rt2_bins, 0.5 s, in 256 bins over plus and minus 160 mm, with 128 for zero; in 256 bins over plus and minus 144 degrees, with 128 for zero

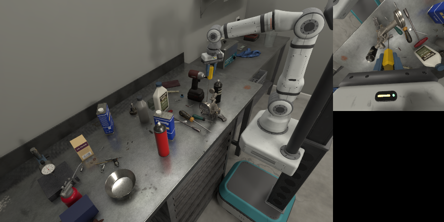R 436 103 316, 7 -1 -100, 53 85 3, 25. Base. Camera -59 950 853, 56 -53 -64, -74 -67 -10

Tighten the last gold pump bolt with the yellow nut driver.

0 131 128 129 128 129 133 220 128 128 128
